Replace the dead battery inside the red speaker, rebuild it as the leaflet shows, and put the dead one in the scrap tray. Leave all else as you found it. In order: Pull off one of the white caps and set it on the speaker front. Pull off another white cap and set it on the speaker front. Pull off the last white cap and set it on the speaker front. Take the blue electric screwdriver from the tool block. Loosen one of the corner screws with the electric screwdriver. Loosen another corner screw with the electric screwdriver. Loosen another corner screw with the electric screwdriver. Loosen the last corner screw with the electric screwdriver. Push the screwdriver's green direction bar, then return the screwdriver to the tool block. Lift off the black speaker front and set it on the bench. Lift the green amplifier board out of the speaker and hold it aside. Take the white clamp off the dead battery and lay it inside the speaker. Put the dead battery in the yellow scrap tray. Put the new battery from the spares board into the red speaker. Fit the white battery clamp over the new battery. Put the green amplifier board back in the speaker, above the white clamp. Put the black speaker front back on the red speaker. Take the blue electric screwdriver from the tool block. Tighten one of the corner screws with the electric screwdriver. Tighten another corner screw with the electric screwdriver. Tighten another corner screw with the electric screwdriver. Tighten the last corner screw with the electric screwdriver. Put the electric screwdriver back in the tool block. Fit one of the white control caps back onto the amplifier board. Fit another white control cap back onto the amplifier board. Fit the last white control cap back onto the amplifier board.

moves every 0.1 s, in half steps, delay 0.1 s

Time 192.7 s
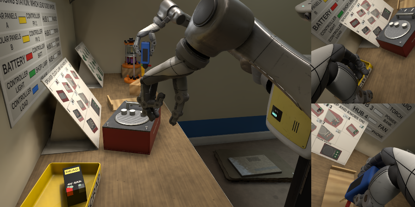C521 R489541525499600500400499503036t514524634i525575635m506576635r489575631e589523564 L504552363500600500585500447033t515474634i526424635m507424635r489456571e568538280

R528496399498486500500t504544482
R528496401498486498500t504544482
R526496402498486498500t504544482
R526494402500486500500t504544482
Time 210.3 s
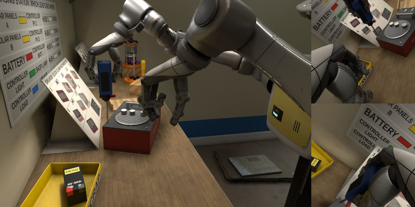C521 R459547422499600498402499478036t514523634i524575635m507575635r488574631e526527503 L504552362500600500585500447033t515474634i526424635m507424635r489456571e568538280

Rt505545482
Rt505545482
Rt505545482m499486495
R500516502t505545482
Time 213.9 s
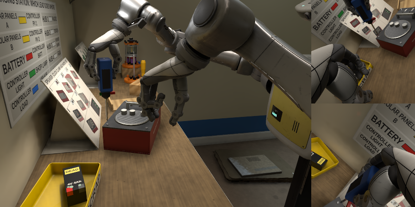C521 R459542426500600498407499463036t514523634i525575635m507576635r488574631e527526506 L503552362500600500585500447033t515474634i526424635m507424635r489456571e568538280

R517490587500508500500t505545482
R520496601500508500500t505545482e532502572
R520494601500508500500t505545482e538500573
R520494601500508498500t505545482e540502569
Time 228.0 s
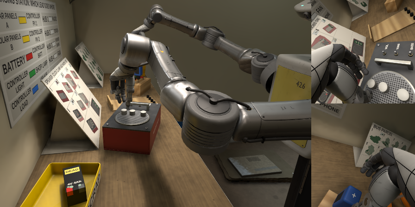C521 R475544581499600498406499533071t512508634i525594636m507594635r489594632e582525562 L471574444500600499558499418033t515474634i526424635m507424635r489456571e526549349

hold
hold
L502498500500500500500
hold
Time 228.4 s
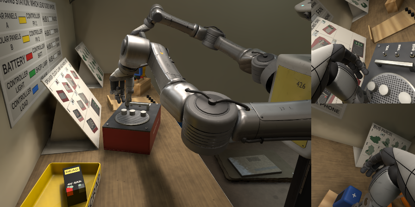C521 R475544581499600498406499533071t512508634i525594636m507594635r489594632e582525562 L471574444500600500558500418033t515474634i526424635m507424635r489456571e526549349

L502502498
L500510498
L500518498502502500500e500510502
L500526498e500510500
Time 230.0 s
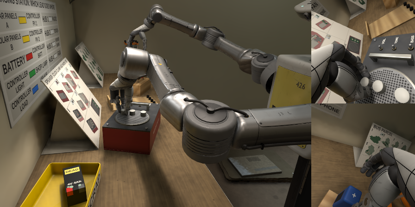C521 R475544581499600498406499533071t512508634i525594636m507594635r489594632e582526562 L470583444500600500557500418016t516467635i527435636m507434636r489456571e527554349

Lt501487496i498505498m499505497r500500499
Lt503476491i498510496m500510495r500500497
Lt503470488i498514495m500513494r500500497
Lt503472489r500500497
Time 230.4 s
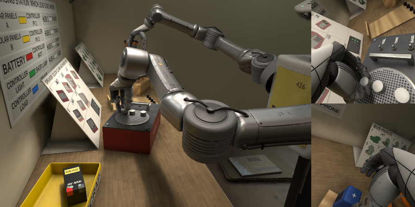C521 R475544581499600498406499533071t512508634i525594636m507594635r489594632e582526562 L470583444500600500557500418012t516464634i526435635m507435635r489456569e527554349

L504484498t502473490i497514495r500500497
L504460498t502474490r500500497
L515448511t502473490r500500497
L537450531t502473489r500499497
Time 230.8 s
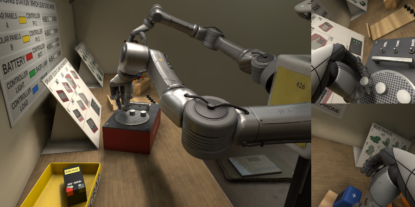C521 R475544581499600498406499533071t512508634i525594636m507594635r489594632e582526562 L471577445500600500557500418012t516464634i526435635m507435635r489456565e526550349

L556462552t502473489r500499497
L569480563t502474490r500499497
L576492568t502474490r500499498
L574494566t502474489r500499499
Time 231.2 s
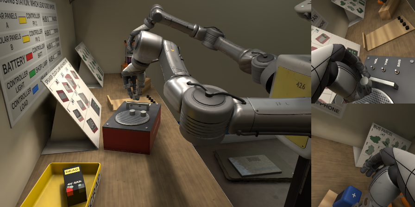C521 R475544581499600498406499533071t512508634i525594636m507594635r489594632e582526562 L485572458500600500557500418012t516464634i526435635m507435635r489455561e526547357

L560502553t502474489r500498499
L541520533t502474489
L519524515t502474490
L508512503t502474490
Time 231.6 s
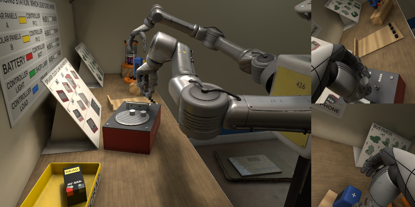C521 R475544581499600498406499533071t512508634i525594636m507594635r489594632e582526562 L494575467500600500557500418012t516463634i526435635m507435635r489453560e526549362

Lt502474490
Lt502474490
Lt502474490
Lt502474490
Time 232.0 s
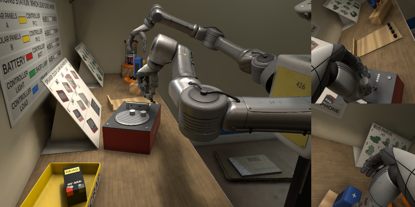C521 R475544581499600498406499533071t512508634i525594636m507594635r489594632e582526562 L494575467500600500557500418012t516464634i526435635m507435635r489453560e526549362

Lt502474490
L500498498t502474490
Lt502474490
Lt501474490
Lt501474490
Lt501474490
L502498498502500500500t501474490
L502502498508500501500t501474490
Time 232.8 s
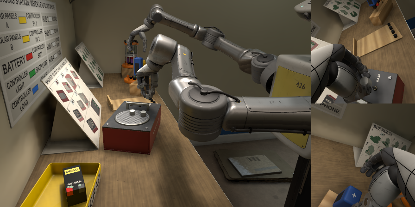C521 R475544581499600498406499533071t512508634i525594636m507594635r489594632e582526562 L494575467500600500557500418012t516464634i526435635m507435635r489453560e526549362

L504508496514500503500t501474490i497515494
L504518496t501474490
L504524498t501474490
L502520500t501474490i497514495
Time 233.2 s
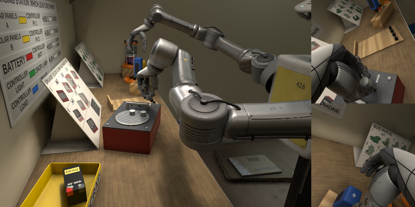C521 R475544581499600498406499533071t512508634i525594636m507594635r489594632e582526562 L494578467499600506557506418012t516464634i527436635m507435635r489453560e526555359

L502514500t501474490
L502512498t501474490
L504512498t501474490
L504508498t501474490
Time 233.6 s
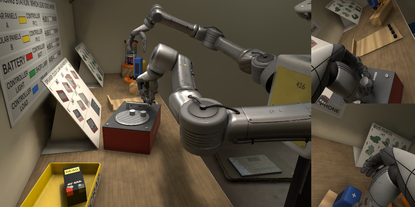C521 R475544581499600498406499533071t512508634i525594636m507594635r489594632e582526562 L494582467499600506557506418012t516464634i527436635m507435635r489453560e526557359

Lt501474490
Lt501474490
Lt501474490
L502498498t501473489i496515494m499514494
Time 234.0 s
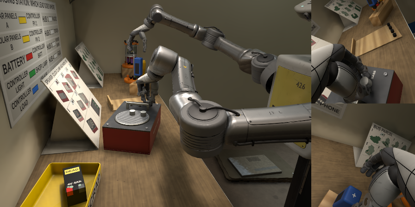C521 R475544581499600498406499533071t512508634i525594636m507594635r489594632e582526562 L494583467499600506557506418012t516464634i527436635m507435635r489453560e527558359

L502502498t501472488
L502506498t501471488e500500502
L502508498t501471488i497516494e500500502
L502510498t501472488
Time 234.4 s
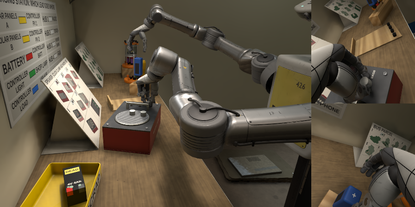C521 R475544581499600498406499533071t512508634i525594636m507594635r489594632e582526562 L494584467499600506557506418012t516464634i526435635m507435635r489453560e527558359

L502514498t501472488m498514493
L502516498t501472488
L502516498t501472489
Lt501472489
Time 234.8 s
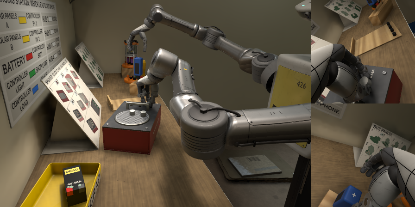C521 R475544581498600498406499533071t512508634i525594636m507594635r489594632e582526562 L494585467499600507557506418011t516463634i526436635m505436634r489453560e527558358

L502508498t501472489
L502500498t500472489
L502496498t500472489
L502492498t500472489m501513495
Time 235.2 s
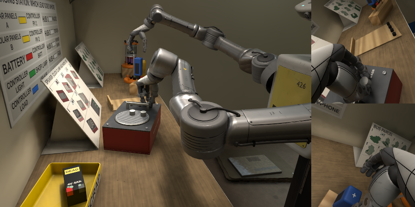C521 R475544581499600498406500533071t512508634i525594636m507594635r489594632e582526562 L494585467499600506557506418012t516464634i526436635m505436634r489453560e527558359

L502490498t500472489
L504488498t500472488m500513494
Lt500472488
Lt500472488
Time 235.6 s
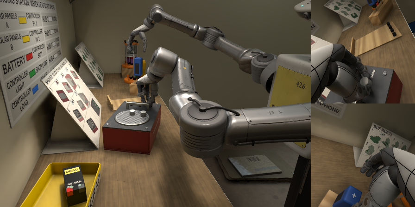C521 R475544581499600498406499533071t512508634i525594636m507594635r489594632e582526562 L494584467499600506557505418012t516464634i526436635m506435635r489453560e527557359

Lt500472488
Lt500472488
Lt499478492i498512495m500511495
Lt500492498i499504499m500504499
Lt500501500i500499500m500499500
hold
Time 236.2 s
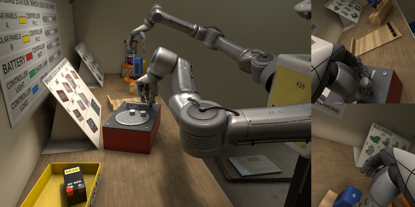C521 R475544581499600498406499533071t512508634i525594636m507594635r489594632e582525562 L494584467499600506557506418015t516465634i526434636m506434636r489453560e527557359

Li500500499m500499499
Lt500500499i500499500
Lt500502500i499497500m500498500
Lt499506500i499493500m500494500r500501503
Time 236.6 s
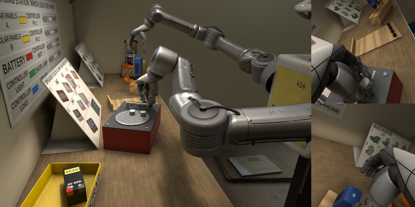C521 R475544581499600498406499533071t512508634i525594636m507594635r489594632e582525562 L494583467499600506557506418019t516467634i526432636m506432635r489453560e527557359

L502498498t499509500i499491500m500491500r500503507
Lt499506500i500494500m500494500r500503507
Lr500502506
Lr500501504
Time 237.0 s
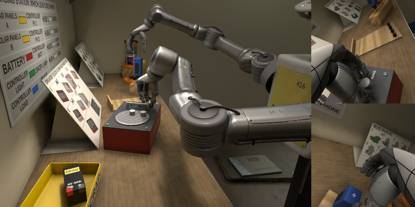C521 R475544581499600498406499533071t512508634i525594636m507594635r489594632e582526562 L494583467499600506557506418034t514475634i526424635m506424636r489457569e527557359

L502496498r500500503
L502480496
L499462492
L490454475
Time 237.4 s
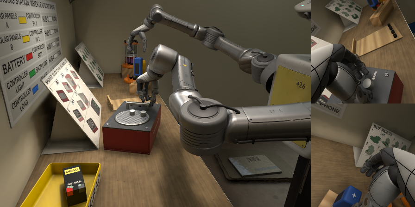C521 R475544581499600498406499533071t512508634i525594636m507594635r489594632e582526562 L493578466499600506557506418034t514475634i526424635m506424636r489456571e526555359

L476458454498500500500
L465474437494500498500
L460488427494500498500
L462496429494500498500
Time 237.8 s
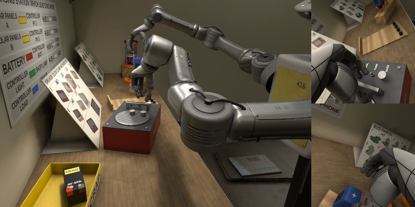C521 R475544581499600498406499533071t512508634i525594636m507594635r489594632e582526562 L486574454500600503557503418034t514475634i526424635m506424636r489456571e526551351

L465496435
L474498448496500500500
L483504463
L492504481498500500500
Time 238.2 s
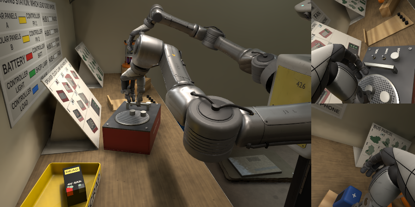C521 R475544581499600498406499533071t512508634i525594636m507594635r489594632e582526562 L480574443500600501557501418034t514475634i526424635m506424636r489456571e527550344

L497500492
hold
hold
L500506500
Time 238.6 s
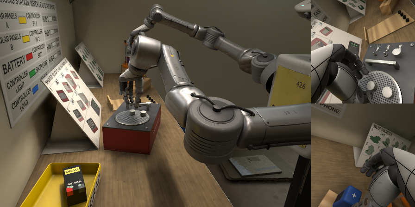C521 R475544581499600498406499533071t512508634i525594636m507594635r489594632e582526562 L479574443500600500557500418034t514475634i526424635m506424636r489456571e527550344

L496516502
L496524502
L500528500
L504528498
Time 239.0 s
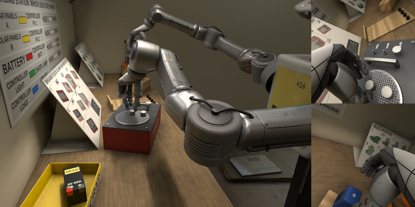C521 R475544581499600498406499533071t512508634i525594636m507594635r489594632e582526562 L478579443500600500557500418034t514475634i526424635m506424636r489456571e527553344

L504526498
L504516498
hold
hold
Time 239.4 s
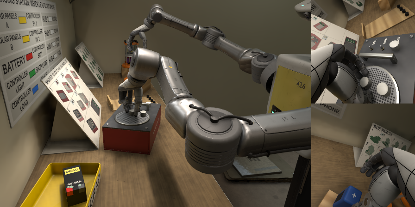C521 R475544581499600498406499533071t512508634i525594636m507594635r489594632e582525562 L479583443500600500557500418034t514475634i526424635m506424636r489456571e528556344

Lt500499500i500502500m500502500
Lt501496500i500506500m500506500
Lt501492501i500509500m500509500
Lt502490501i500510500m500510500
Lt502489500i500506500m500506500
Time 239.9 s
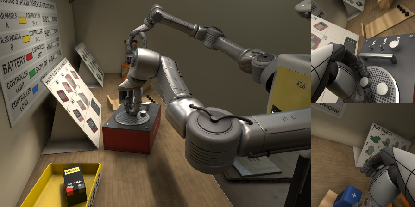C521 R475544581499600498406499533071t512508634i525594636m507594635r489594632e582526562 L479583443500600500557500418018t516467635i526433636m506433636r489456571e528556344

Lt500498500i500506500m500506500
Lt501490496i499506498m500505497r500500499
Lt502479492i498510496m500510495r500500497
L502496498t503470488i497512495m500511494
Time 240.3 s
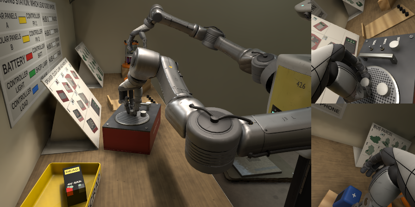C521 R475544581499600498406499533071t512508634i525594636m507594635r489594632e582526562 L479583443500600500557500418013t516465634i526436636m507436635r489456570e528556344

L502478500t503472489i497513495m499512494r500500497e496476506
L502458502t503472489i497515494m499513494r500500497e495464510
L507448517t503472489r500500497e494464525
L513450539t503472489r500500497e492472547
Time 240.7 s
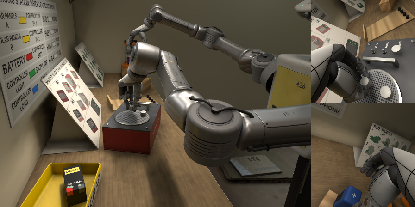C521 R475544581499600498406499533071t512508634i525594636m507594635r489594632e582526562 L479576445500600500557500418012t516464634i526436635m506436635r489456566e527550345

L517466563498500500500t503472489r500499497e493474565
L520484579t503472489r500499497e494482577
L523492582t503472489
L522500572t503472489r500499498
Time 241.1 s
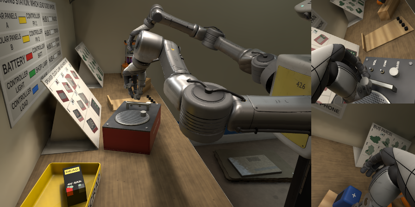C521 R475544581499600498406499533071t512508634i525594636m507594635r489594632e582526562 L483572461501600499557499418012t516464634i526436635m507436635r489455562e526545360

L516512549t503472489
L508522525t503472489r500499499
L502516506t502472489r500499499
Lt502472489
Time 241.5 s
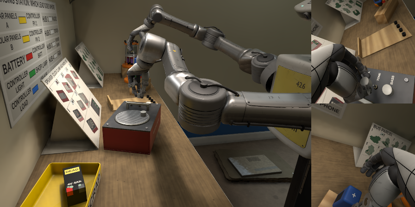C521 R475544581499600498406499533071t512508634i525594636m507594635r489594632e582526562 L484575468500600499557499418012t516464634i526436635m507436635r489454560e526547366

L504498498t502472489
Lt502472489
Lt502472489
Lt502472489
L500500500504500500500t502472489
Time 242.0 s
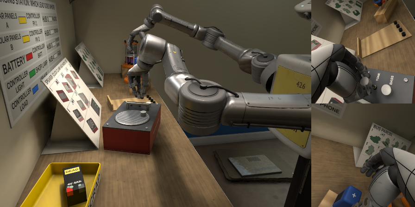C521 R475544581499600498406499533071t512508634i525594636m507594635r489594632e582526562 L484575468500600499557499418012t516464634i526436635m507436635r489454560e526547366

L498504500512500495500t502472489
L498512500513500493500t502472489
L500522500t502472489
L504524500t502472489
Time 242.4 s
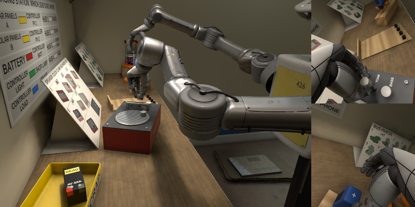C521 R475544581499600498406499533071t512508634i525594636m507594635r489594632e582526562 L484579469504600506557503418012t516464634i526436635m507436635r489454560e526552364

L504516500t502472489
L502510498t502472489
L502512498t502472489
L502512498t502472489
